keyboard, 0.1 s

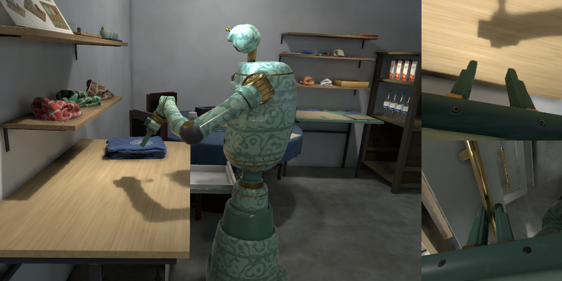R 213 764 1921, -83 55 -2, 55 83 3, 12. L -288 408 1424, -50 86 -2, 5 1 -100, 44. Base. Camera 1397, 1 26 97, 100 -5 0

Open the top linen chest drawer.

R> d5 x12
